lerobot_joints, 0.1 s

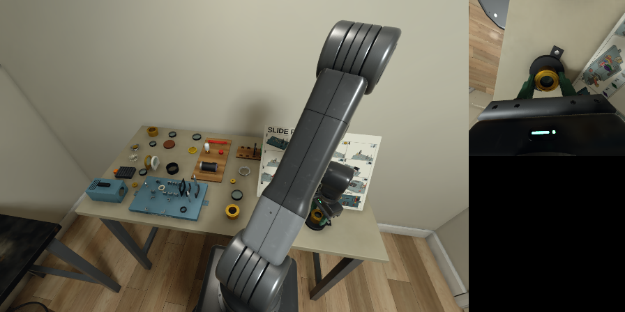R joints 26 47 111 -1 22 34, 360 -223 41, -1 0 -100, 86 50 -1, 47. Torso joints 526. Base. Camera -88 13 751, 70 12 -70, 17 -99 0
{"j1.pos": 26.4, "j2.pos": 46.8, "j3.pos": 111.5, "j4.pos": -0.9, "j5.pos": 21.9, "j6.pos": 34.2, "grip.pos": 43, "t1.pos": 526.3, "forward.pos": 0.0, "left.pos": 0.0, "turn_left.pos": 0.0}

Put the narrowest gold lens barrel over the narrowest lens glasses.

{"j1.pos": 26.6, "j2.pos": 46.9, "j3.pos": 111.5, "j4.pos": 0.0, "j5.pos": 21.5, "j6.pos": 59.1, "grip.pos": 34, "t1.pos": 526.3, "forward.pos": 0.0, "left.pos": -0.1, "turn_left.pos": 0.0}
